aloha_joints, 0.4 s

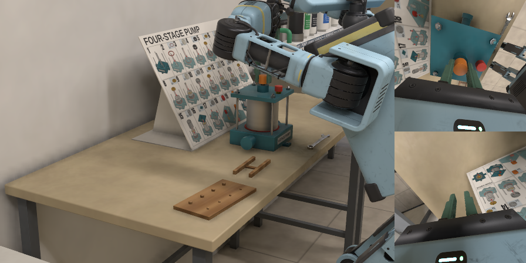R joints 142 55 -100 68 -81 105 25, 559 -468 260, -1 0 -100, 20 98 0, 20. L joints 132 0 -85 88 -76 95 -1, 427 -80 214, 0 0 -100, -100 -1 0, 28. Torso joints 392. Base. Camera -347 1681 638, 48 -82 -30, -86 -50 0
[2.306, 0.007, -1.486, 1.530, -1.329, 1.667, -0.017, 0.26, 2.480, 0.958, -1.737, 1.187, -1.409, 1.833, 0.434, 0.18, 0.392, 0.000, 0.000, 0.000]

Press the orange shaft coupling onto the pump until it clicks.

[2.308, 0.009, -1.484, 1.527, -1.327, 1.670, -0.020, 0.39, 2.479, 0.958, -1.737, 1.186, -1.409, 1.832, 0.433, 0.18, 0.392, 0.000, 0.000, 0.000]
